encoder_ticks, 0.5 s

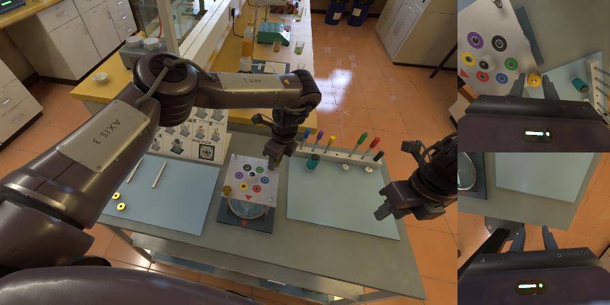R joints 120 59 -124 115 -76 9 122, 431 -280 271, 0 0 -100, 36 -93 0, 34. L joints 93 -1 -111 57 -73 14 36, 564 -3 192, 0 0 -100, 92 -40 0, 36. Torso joints 825. Base. Camera 130 20 750, 60 19 -78, 29 -96 0
3409,2718,635,3360,1182,2156,3439,34,3102,2041,779,2695,1218,2204,2455,36,825,0,0,2048

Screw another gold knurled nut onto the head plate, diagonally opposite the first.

3407,2717,634,3359,1184,2154,3439,34,3090,2041,798,2684,1206,2187,3092,0,827,0,0,2048
